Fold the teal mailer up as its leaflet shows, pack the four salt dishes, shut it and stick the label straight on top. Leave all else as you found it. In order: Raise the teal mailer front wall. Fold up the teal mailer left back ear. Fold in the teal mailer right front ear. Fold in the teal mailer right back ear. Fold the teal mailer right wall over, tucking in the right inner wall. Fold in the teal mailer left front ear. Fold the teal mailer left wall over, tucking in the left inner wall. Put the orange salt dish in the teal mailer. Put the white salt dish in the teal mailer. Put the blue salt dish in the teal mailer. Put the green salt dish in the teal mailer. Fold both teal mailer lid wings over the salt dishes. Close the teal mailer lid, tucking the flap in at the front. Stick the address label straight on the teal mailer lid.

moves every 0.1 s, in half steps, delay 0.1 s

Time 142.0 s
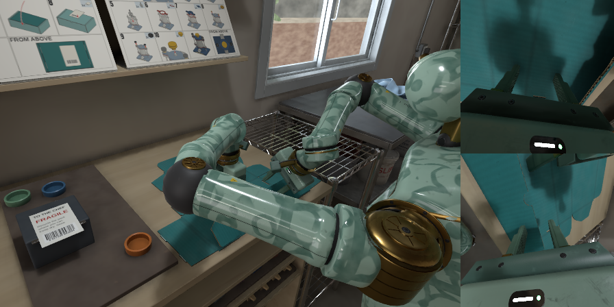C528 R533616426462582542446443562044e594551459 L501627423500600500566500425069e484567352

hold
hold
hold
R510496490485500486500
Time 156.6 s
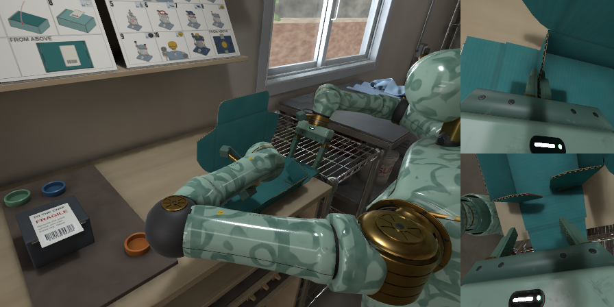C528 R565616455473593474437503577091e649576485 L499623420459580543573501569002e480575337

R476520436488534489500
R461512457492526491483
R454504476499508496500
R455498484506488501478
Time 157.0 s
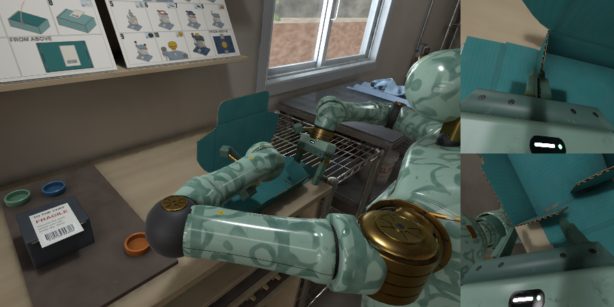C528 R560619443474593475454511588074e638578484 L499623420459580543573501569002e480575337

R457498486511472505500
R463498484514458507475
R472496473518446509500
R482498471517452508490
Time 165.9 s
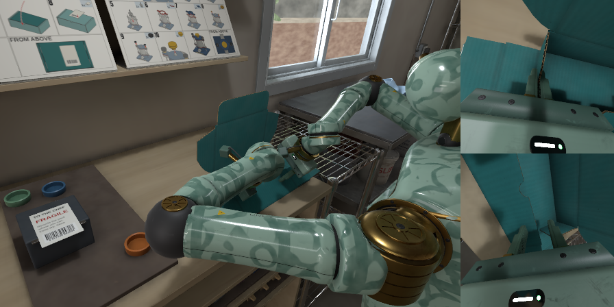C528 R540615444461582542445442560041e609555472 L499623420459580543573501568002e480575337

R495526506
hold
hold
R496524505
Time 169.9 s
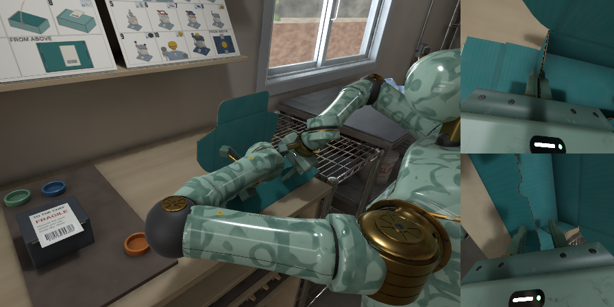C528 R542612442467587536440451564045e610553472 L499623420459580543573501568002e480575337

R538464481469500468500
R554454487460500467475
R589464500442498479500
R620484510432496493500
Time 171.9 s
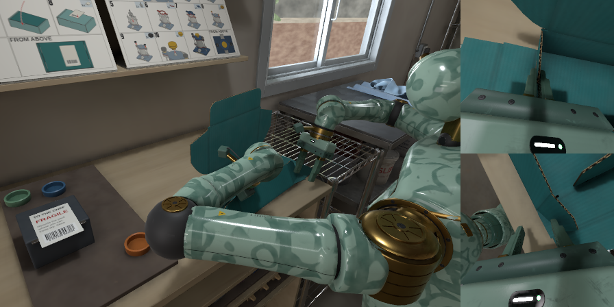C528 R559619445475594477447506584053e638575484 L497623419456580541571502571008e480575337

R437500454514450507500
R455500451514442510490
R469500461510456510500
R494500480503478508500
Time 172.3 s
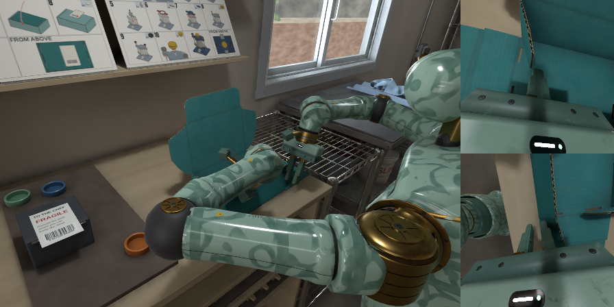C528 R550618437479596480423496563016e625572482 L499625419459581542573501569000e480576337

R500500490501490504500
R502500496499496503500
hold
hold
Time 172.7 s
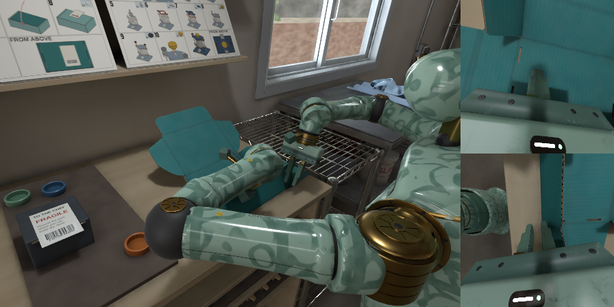C528 R550618435477595479420494559016e625572482 L499625420460581542573501568000e480576337

L500500500500500500500
hold
hold
hold
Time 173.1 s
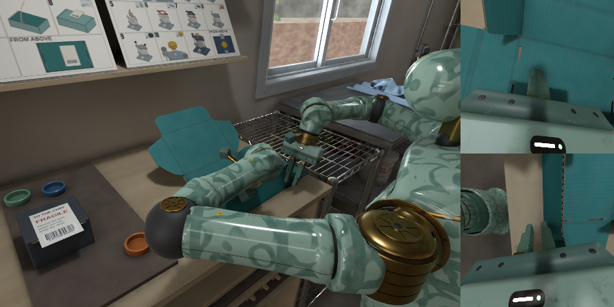C528 R550618435477595479420494559016e625572482 L499625420460581542574501568000e480576337

hold
R500500514491532494521
R501500530482562488540
R513500547478568489540
R522498553477562491516
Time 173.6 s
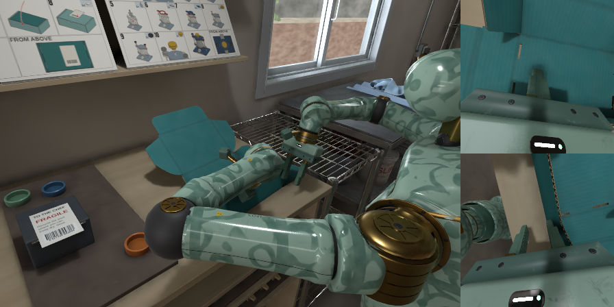C528 R550618440476594477441504580061e630575483 L499624420460581542573501568000e480576337

R519500535484540494500
R510500515493518497509
R520498511500504500500
R535496522504490502487
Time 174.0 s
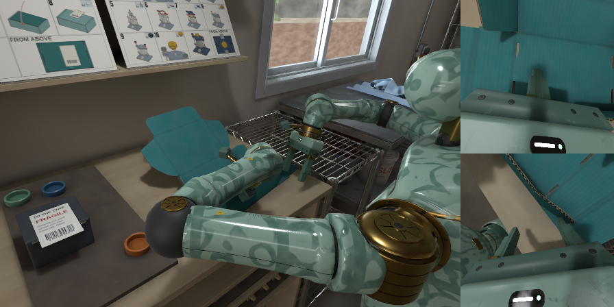C528 R554618447473593474464515592077e638577484 L499624420460582542573501568000e480576337

R542488547511466509500
R537480572515446514476
R509472588512452511500
R480468588509470506500
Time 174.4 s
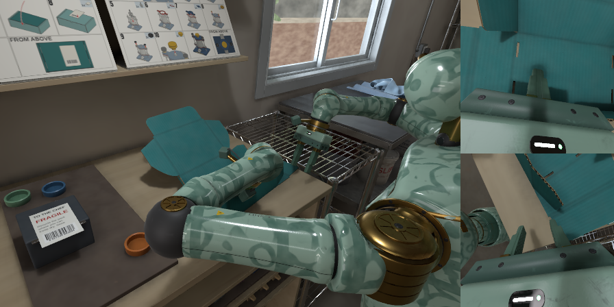C528 R562615459472593474439504579040e647573485 L499624420460582542573501568000e480576337

R478478556505486504500
hold
hold
hold
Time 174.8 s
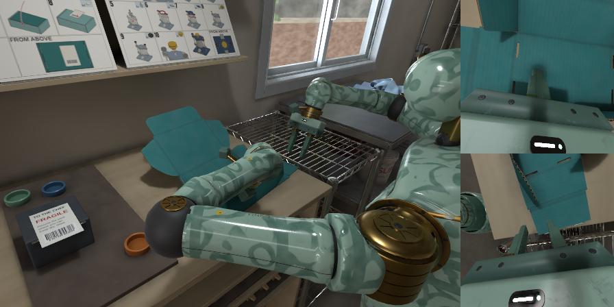C528 R559611469472593474431500573040e645571485 L499624420460582542573501568000e480576337

hold
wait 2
R499500498
hold
hold
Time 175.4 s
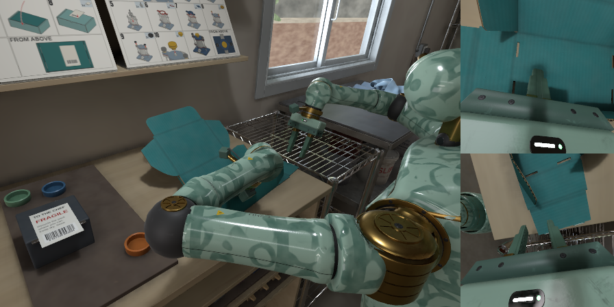C528 R559611469472593474432500573040e645571485 L499624420460582542573501568000e480576337

hold
R497472495 L498474501
R492448484503500498503 L495446503499500498514
R480458456518494483500 L489444502493496490500
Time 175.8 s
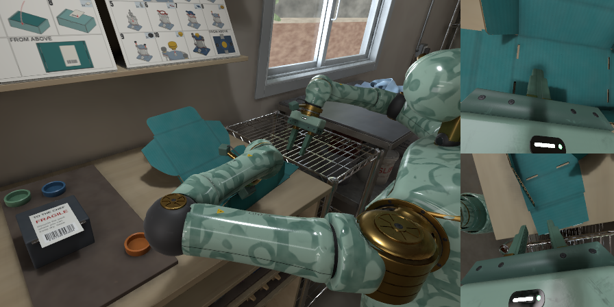C528 R558606467473593475432500573043e643568485 L499619420460582541573501568000e480572337

R466480429530490470500 L486456500485492481526
R455490417533488467500 L482462498480490477500
R454492418530490472500 L484460499480490477512
R449494418520494484500 L492460498480494477500
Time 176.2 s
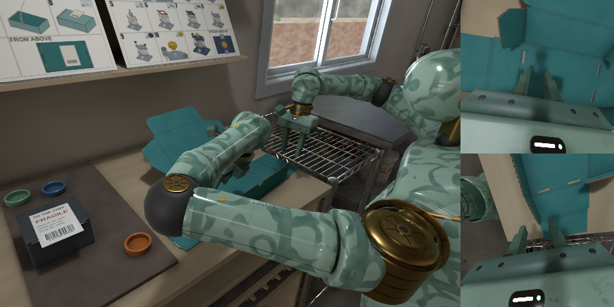C528 R549602451496600496426500567043e618554477 L495610420471592527568500573038e481564340

R442500419510496493500 L492460496479496476511
R440514422503498498500 L492462496479496476500
R443532430 L494464495479498476511
R464562454 L495464493479500476500
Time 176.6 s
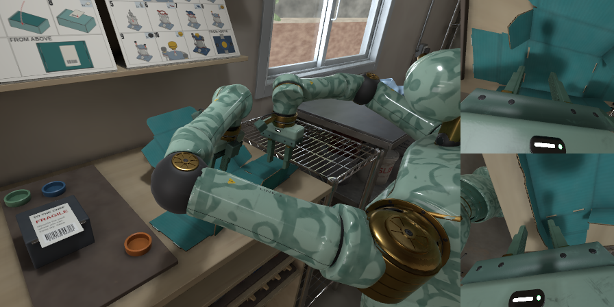C528 R535606434501600501425500566043e599554465 L493601419489599510566500575060e483557344

R485584481498500501493 L495464496481500476500
R496560498 L499478498488500486500
R500522500499500503464 L502492499
R500502500
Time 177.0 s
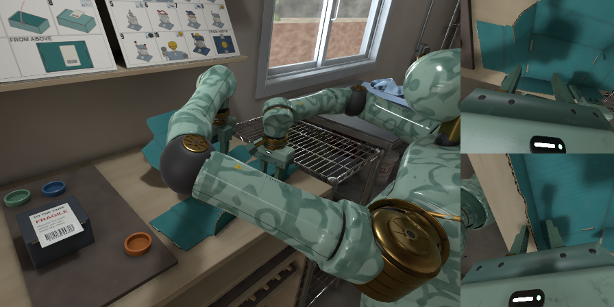C528 R533618432501600500425500566006e596561465 L492596419500600500566500575060e485553347

R498500501
hold
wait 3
L500500500
R504496499500500500500 L498502501499502498503
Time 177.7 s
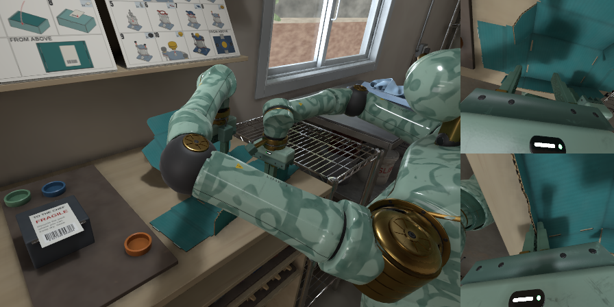C528 R533618432500600501425500566002e596561465 L492596419499600500566500575060e485553347

R509488499503502498500 L496504505498504497500
R518484498504506495500 L495506511498506497500
R528488495502508496500 L495506511496506498500
R538492496502510499500 L494506509496506498500
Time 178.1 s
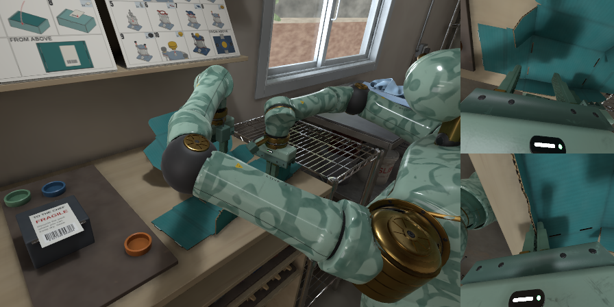C528 R535616431502600502427500568002e598559465 L491598421502600499569500572063e486554350

R544496497502510499500 L494506509498506497500
R542500498501510497500 L495506511498506497504
R535504498499508498500 L494506509496506498500
R526508499498506501500 L494506509496506498500
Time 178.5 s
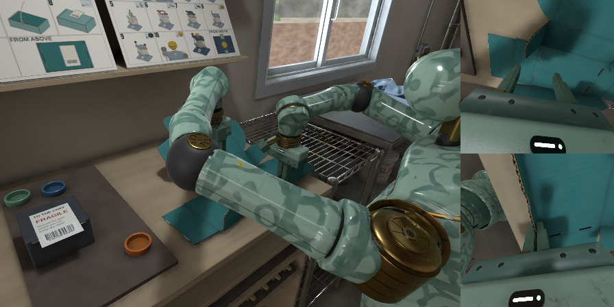C528 R543615431502600502432500573002e602559469 L490599423504600496572500570067e487555353

R516510499497504502500 L494506509498506497500
R507512500 L494506509498506497503
R502510499498500501500 L496504508
R502506499 L498502504499502498500
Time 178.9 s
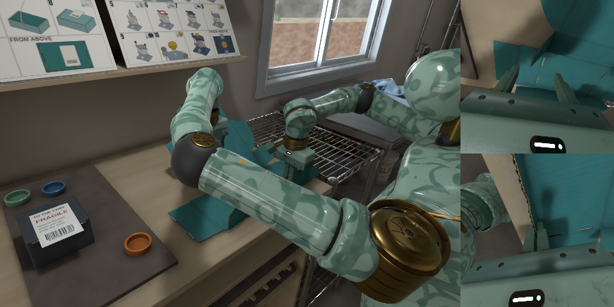C528 R547618431501600500434500575002e606562472 L488601425507600493575500566070e488557357

hold
hold
L506526498491500494497
L509552499483500485500
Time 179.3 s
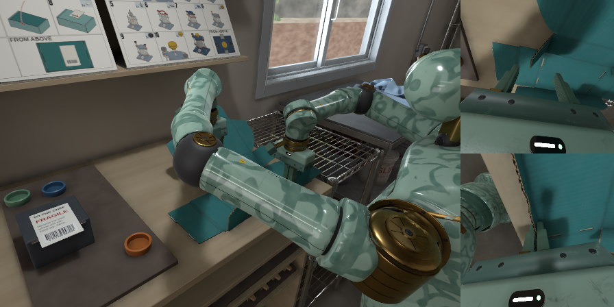C528 R547618431500600501434500575002e606562472 L488602425508599492576499565070e489558359

L512560507480500482487
L515552511482500484467
L516530513489500491500
L513510513496500498466
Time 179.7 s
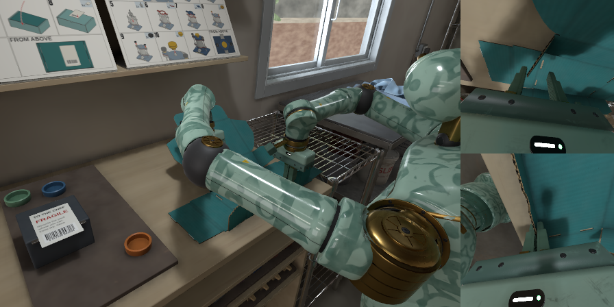C528 R547618431500600501434500575002e606562472 L491614427520595477576500565034e493564368

L509500506
hold
hold
hold
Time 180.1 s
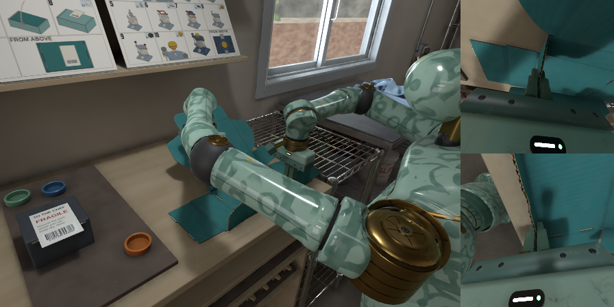C528 R547618431500600501434500575002e606562472 L492614428520595477575500566002e494564369

hold
L502498499504500502500
L505502494513500513500
L511506488527500525500
L515512483538500535500
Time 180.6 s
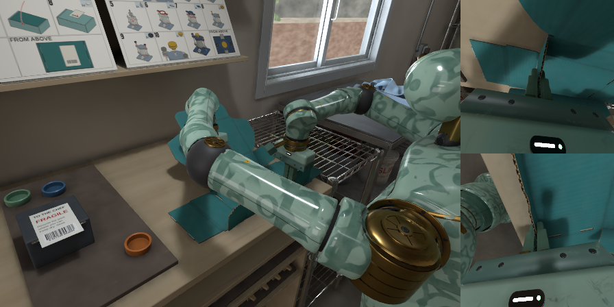C528 R547618431500600500434500575002e606562472 L493615427513598485575501566002e489564361

L515516480543502538500e461526411
L515520480544502540500
L512522482543500538500
L510522486539500536500
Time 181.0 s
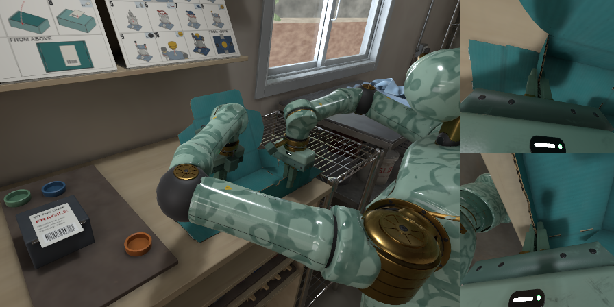C528 R547618431500600500434500575002e606562472 L496618424482596520576500566002e481570342

L508522490534500532500
L507516493525500522500
L504512495513500513500
L503512498507502507500
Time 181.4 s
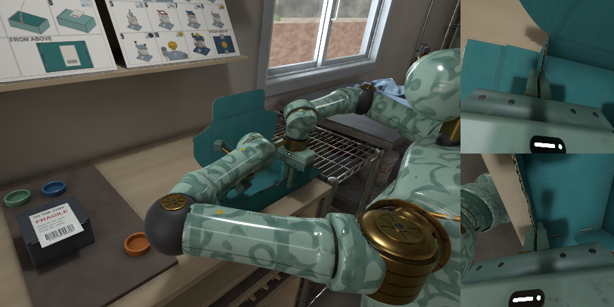C528 R547618431500600500434500575002e606562472 L498622422463583543575500566002e480576336

L502514499
L502512499499500498500
hold
hold
R500500500500500500500
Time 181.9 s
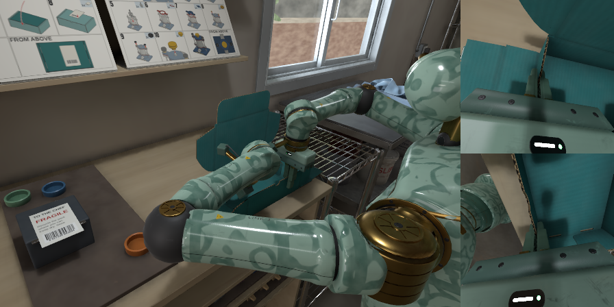C528 R547618431499600501434499575002e606562472 L498622422461580545576500565002e480576336

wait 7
R500500500500500500533
hold
hold
hold
hold
hold
hold
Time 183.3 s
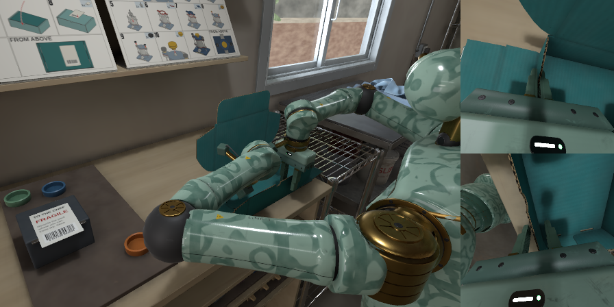C528 R547618431499600501434499575035e606562472 L498622422461580545576500565002e480576336

hold
R509500506497500502508
R545504530488500511500
R578510558480500524500
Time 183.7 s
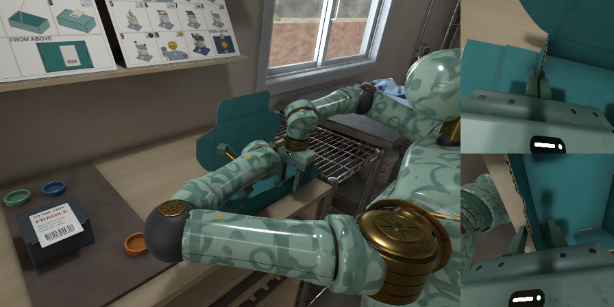C528 R549618432497600498434500575043e613564476 L498622422461580546576500565002e480576336

R592518575479500534500
R583520576483498538500
R546514561490498528500
R509510545499500516500
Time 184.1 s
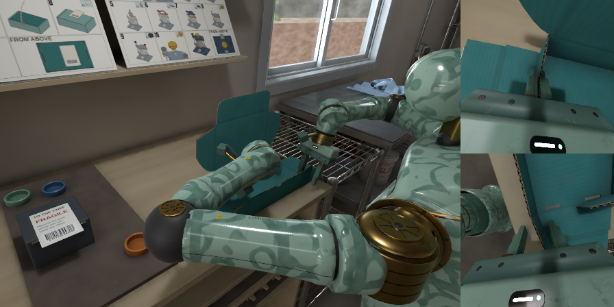C528 R568622448472595485435492575043e650575485 L498622422461580545576500565002e480577335

R484506533
R475502527
R470500523500500500500
R469500519
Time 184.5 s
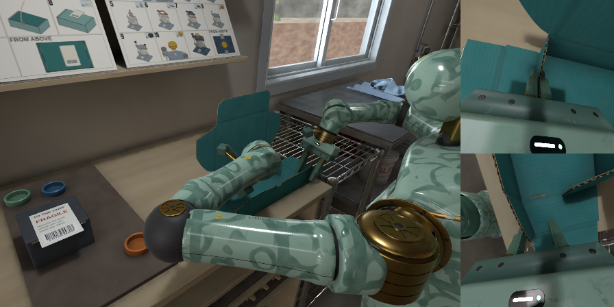C528 R564623455468594485435490575043e649576485 L498622422461580545576500565002e480576336

R481500511
hold
hold
R496500501499502498500
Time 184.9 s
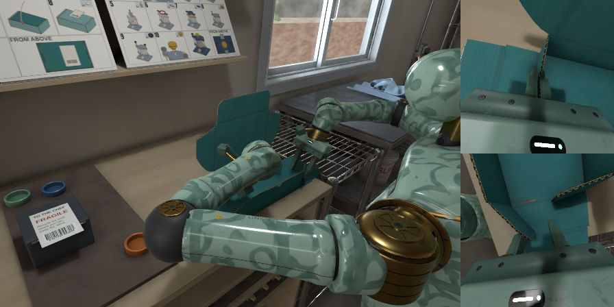C528 R561623457468594485435490575043e647576485 L498622422461580545576500565002e480576336

R473498504491514497500
R452498504483526492503
R453498491477534487500
R465496478475538485500
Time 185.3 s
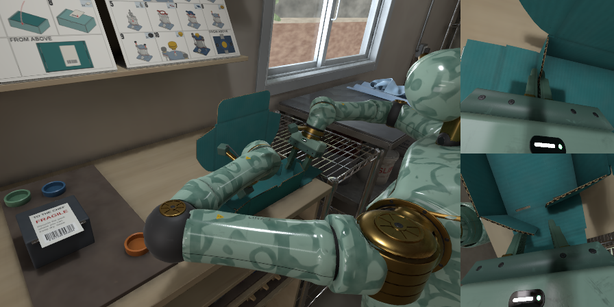C528 R554623457470593481446500584046e639577484 L498622422461580545576500565002e480576336

R485496481484524491500
R501496487
R521496481502490503500
R535496469506478505517
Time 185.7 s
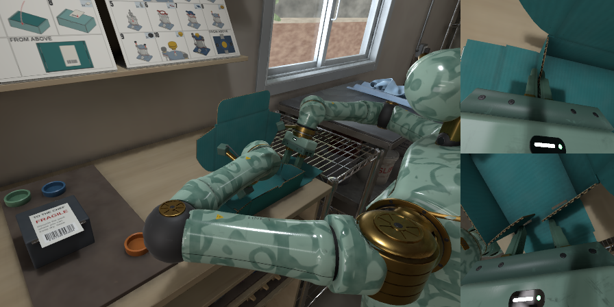C528 R552622454472593476457511590046e638578484 L498622422461580545576500565002e480576336

R535494459508468509500
R526492453510466508500
R501492458506486501500
R477494467499506496487
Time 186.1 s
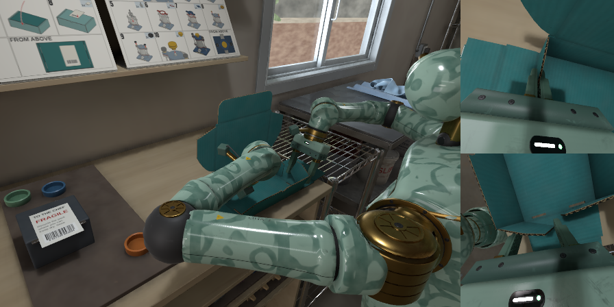C528 R558620444472593476439502579063e638577484 L499622422461580546576500565002e480577335

R467494477501504497500
R463492482506490501474
R463492477512474504500
R463492474516464509472
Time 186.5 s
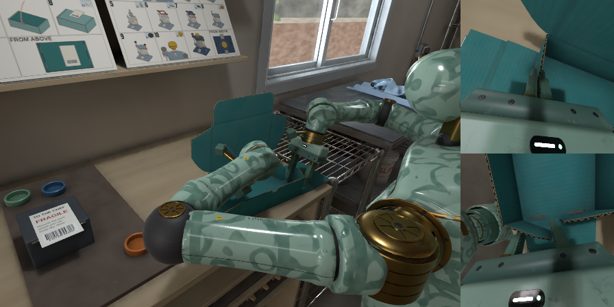C528 R554620439478595477434503575043e629574483 L496622421459580545574500567003e480577335

R468492478512476511500
R477494487508494512500
R481494496503502512500
R479494505500510510500
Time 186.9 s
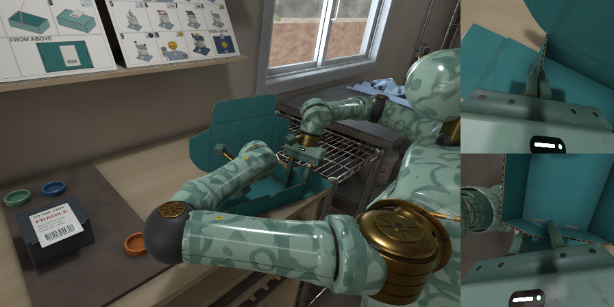C528 R552619434482596479420498560036e624572481 L496622421459580545574500568002e480577335

R480494521493540505500
R483492536486568500531
R493490551480578499500
R507494556478574500526 L522514500
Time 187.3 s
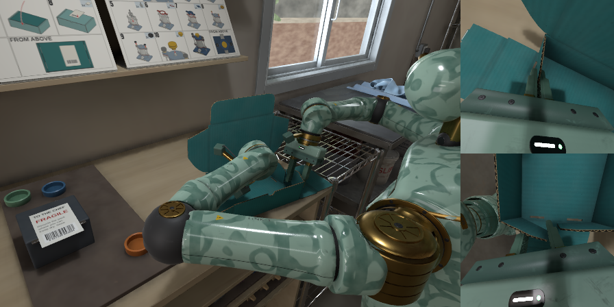C528 R553619438480595477440507579055e630575483 L496622421459579545574500568003e480577336

R507498539485552503500
R505498518494526502510
R513496515498508501500
R527494525501494504488
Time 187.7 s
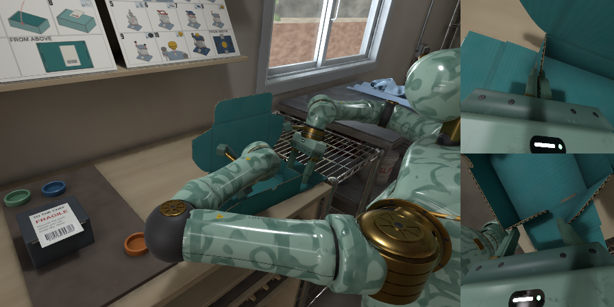C528 R556618445473593476466514593076e638577484 L497622421459579545574500567002e480577336

R541488549510468510500
R540480572516448513465
R510470590512456511500
R483468592507472507500
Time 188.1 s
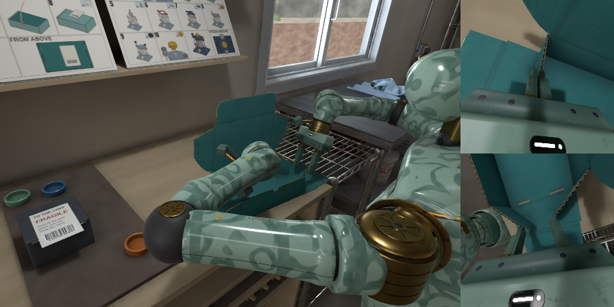C528 R563615457472593476442504581040e648574485 L498622421460579546575500566002e480577336

R482480558505486504500
R494494519
hold
R498500501
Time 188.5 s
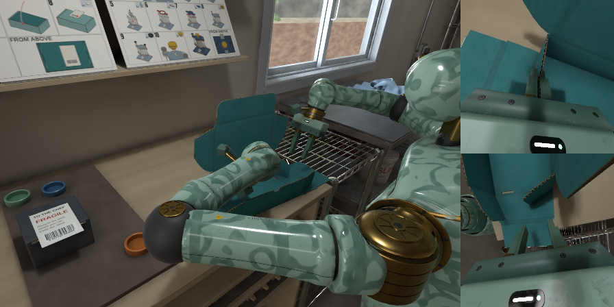C528 R561611467472593475434500575040e647572485 L498622421460579546575500566002e480577336

hold
hold
R548514450504512502504
R594530400509524506508
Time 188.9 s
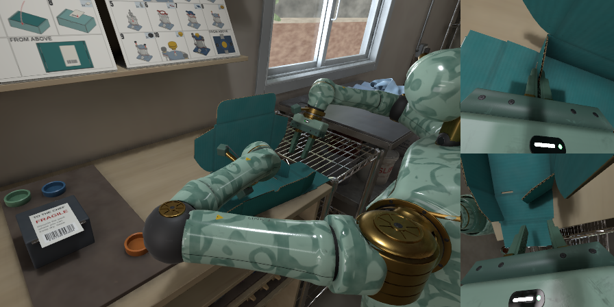C528 R561611467472593476434500576040e647572485 L498622421460579546575500566002e480577336

R590536395512520507500
R557540413511508502504
R507538435507504500500
R461528454502506499494
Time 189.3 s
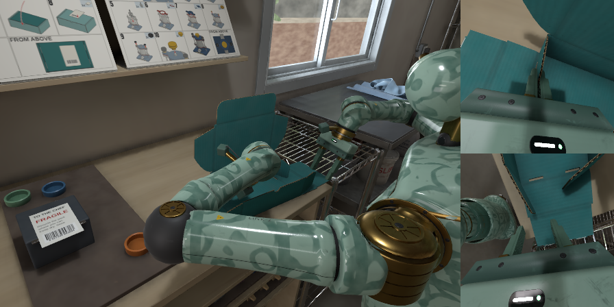C528 R577620445466593489445490583052e657577484 L498622421460579546575500566002e480577336

R452516482499502498500
R465506509500496500496
R477500523
R481500525500498500504
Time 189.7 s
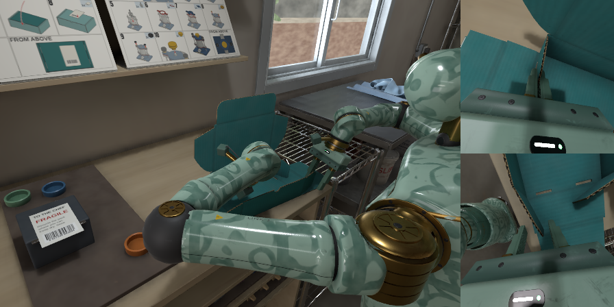C528 R568623443466594490445490583044e649578485 L498622421460579546575500566002e480577336

R479500526497508499500
R474498530492524498522
R471496532480546492500
R469492536468562488507
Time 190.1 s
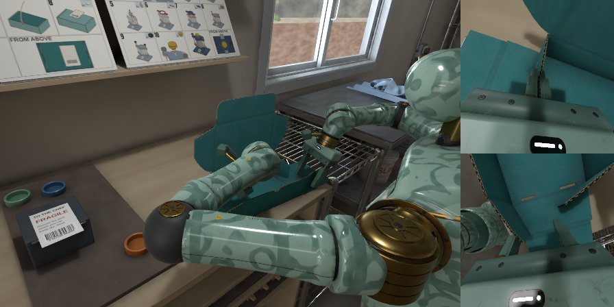C528 R563623449467594489456495590070e646579485 L498622421460579546575500566002e480577336

R465492526476534492500
R464492510492488498483
R466494492505462507500
R471496476512454511493
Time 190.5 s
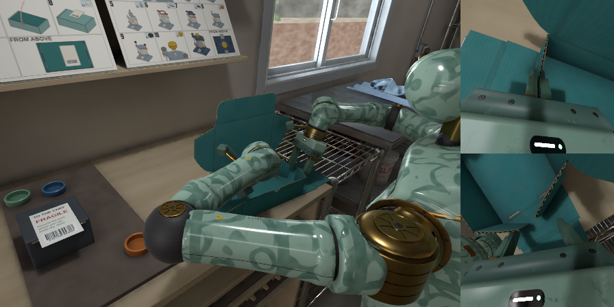C528 R555621454469593480468510594060e640579484 L498622421460579546575500566002e480577336

R467500469513462508500
R456502467509476506522
R453506467505488504500
R453508467501496502532
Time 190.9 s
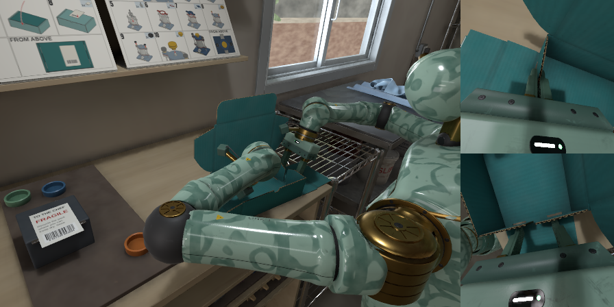C528 R548621447470593480446501584077e630578483 L497622421459579545575500567002e480577336

R458508470498498501500
R465506478499498503508
R478504486
R492502496500500500490
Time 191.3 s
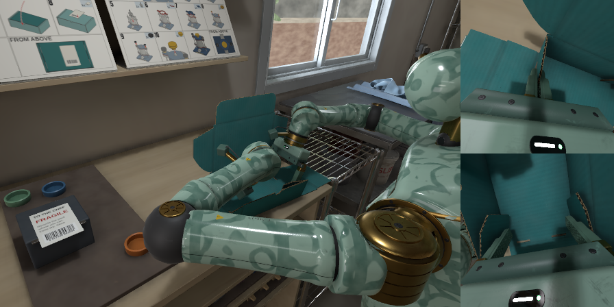C528 R539623441469593480444500583109e622579480 L498622421459579546575500567002e480577336

R511496509500502500490
R529492521498502501490
R542486530498500501490
R550480534499500498490
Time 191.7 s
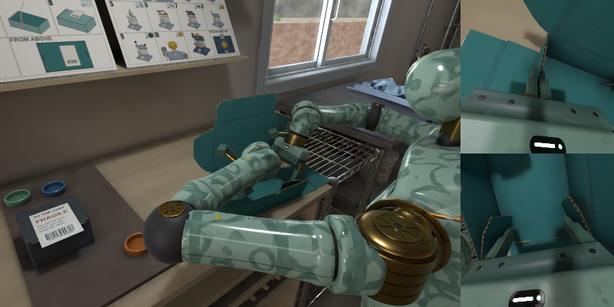C528 R543622444469593479445500583089e628579482 L498622421460579546575500566002e480577336

R580470532499500498467
R612462530
R586472519
R533490506
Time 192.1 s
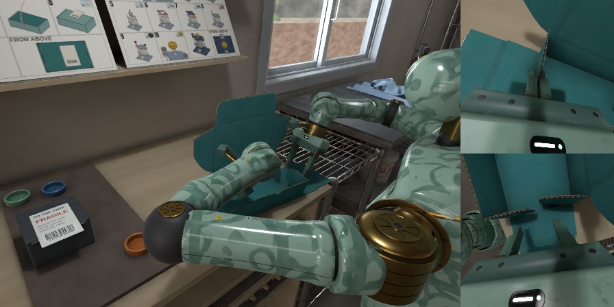C528 R562615451468593479445500584055e647576485 L498622421460579546575500566002e480577335

R503500501501498497500
hold
hold
hold
